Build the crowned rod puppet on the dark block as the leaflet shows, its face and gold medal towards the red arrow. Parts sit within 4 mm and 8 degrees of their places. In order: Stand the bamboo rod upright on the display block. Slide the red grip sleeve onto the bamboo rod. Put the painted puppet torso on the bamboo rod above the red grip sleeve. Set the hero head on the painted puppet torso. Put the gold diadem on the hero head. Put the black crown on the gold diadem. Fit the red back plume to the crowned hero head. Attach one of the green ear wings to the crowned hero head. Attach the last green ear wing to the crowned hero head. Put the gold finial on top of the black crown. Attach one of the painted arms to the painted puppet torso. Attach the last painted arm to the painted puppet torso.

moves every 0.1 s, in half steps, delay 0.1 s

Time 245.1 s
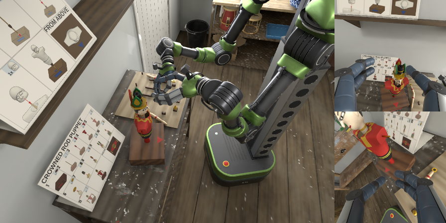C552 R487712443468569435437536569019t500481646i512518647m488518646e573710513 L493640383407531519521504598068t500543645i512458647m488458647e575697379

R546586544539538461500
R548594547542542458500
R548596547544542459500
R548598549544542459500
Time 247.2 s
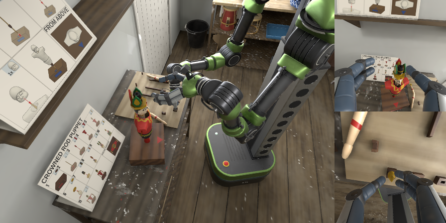C552 R506766463501600500500500600019t500481646i512518647m488518646e586714514 L492640383407531519521504598068t500543645i512458647m488458647e575697379

Rt500504500i500496500m500496500
Rt500505500i500495500m500495500
Rt500505500i500495500
Rt500505500i500495500m500495500
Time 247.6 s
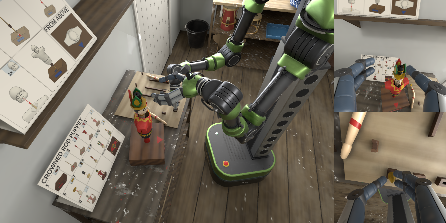C552 R506767463500600500500500600013t500485646i512514647m488515647e586714514 L493640383407531519521504598068t500543645i512458647m488458647e575697379

Rt500505500i500495500m500495500
Rt500505500i500495500m500495500
Rt500505500i500494500m500495500
Rt500501500i500499500m500499500
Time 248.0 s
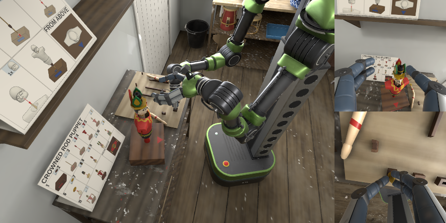C552 R506766463500600500500500600004t500490646i512510647m488511647e586714514 L493640383407531519521504598068t500543645i512458647m488458647e575697379

Rt500504498i500497498m500497498
Rt500507496i500494497m500495497
R502498501i500494497
R502486501
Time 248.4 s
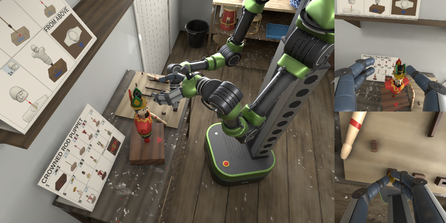C552 R506767463500600500500500600002t500491645i512510647m488511647e586714514 L492640383407531519521504598068t500543645i512458647m488458647e575697379

R502474501
R502466501
R502468501
R502478501
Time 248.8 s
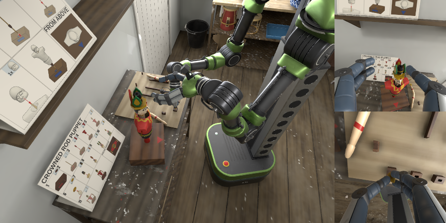C552 R506762463500600500500500600001t500492644i512510647m488511647e586714514 L492640383407531519521504598068t500543645i512458647m488458647e575697379

hold
hold
hold
R491488487502506501500
R479478470504510500500
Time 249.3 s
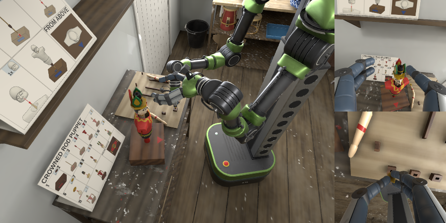C552 R506761463500600500500500600001t500492644i512510647m488511647e586714514 L492640383407531519521504598068t500543645i512458647m488458647e575697379

R465466452505516498500
R458460444505518498500
R462464449505518498500
R472470462504514500500
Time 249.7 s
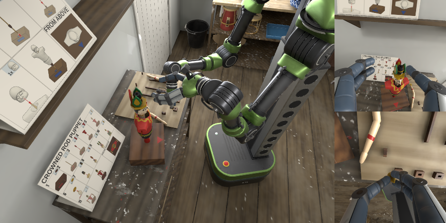C552 R502757457501600502507497600001t500492644i512510647m488511647e579712509 L493640383407531519521504598068t500543645i512458647m488458647e575697379

R483482479
hold
hold
hold
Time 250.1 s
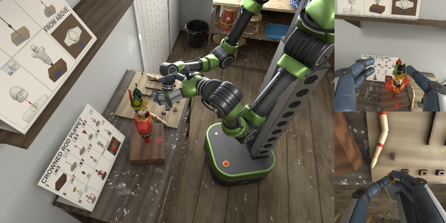C552 R497752451502600505515495599001t500492644i512510647m488511647e574709505 L492640383407531519521504598068t500543645i512458647m488458647e575697379

hold
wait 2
B502504500
B505515500
B509526501
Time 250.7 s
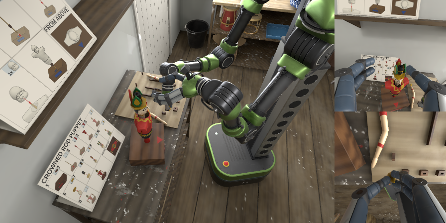C552 R496752451502600505515495599001t500492644i512510647m488511647e574709505 L493640383407531519521504598068t500543645i512458647m488458647e574697378

B511530501
B509524501
hold
hold
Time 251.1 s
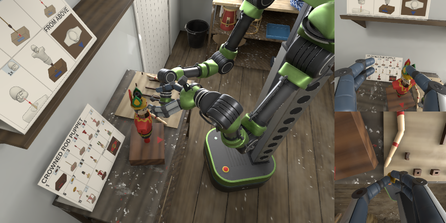C552 R494752437502600505514495599001t500492644i512510647m488511647e571709493 L490640369407532519521503598068t500543645i512458647m488458647e572697367

L509488528
hold
hold
R499500488
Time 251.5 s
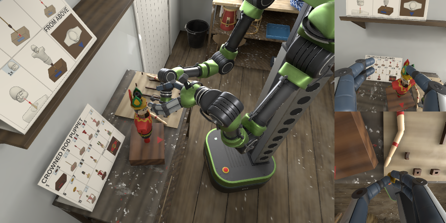C552 R494752440502600504515496599001t500492644i512510647m488511647e572710493 L491639373407531519521504598068t500543645i512458647m488458647e572697367

hold
hold
hold
hold
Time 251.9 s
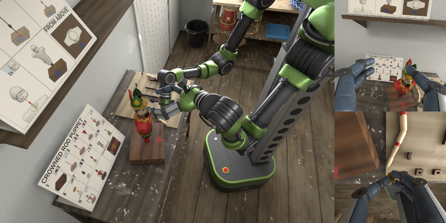C552 R494752437502600505514495599001t500492644i512510647m488511647e571709493 L490640369407531519521503598068t500543645i512458647m488458647e572697366

hold
hold
R517480501500502500500
R533458505503506499500
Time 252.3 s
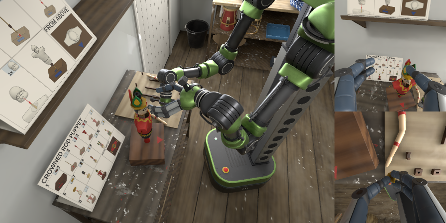C552 R494752438502600505514495599001t500492644i512510647m488511647e571709493 L490640370407531519521504598068t500543645i512458647m488458647e572697367

R543426503503510499500
R541402497505512498500
R522386486505514498500
R501378474505516498500
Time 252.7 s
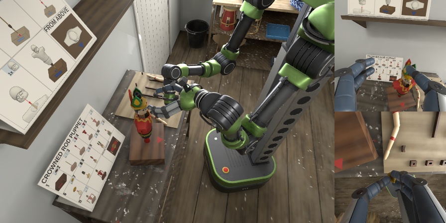C552 R499743438502600506518494598001t500492644i512510647m488511647e574710493 L490640370407531519521504598068t500543645i512458647m488458647e572697367

R483378465505516498500
R472380462505514498500
R468380460505514498500
R467380462505514498500
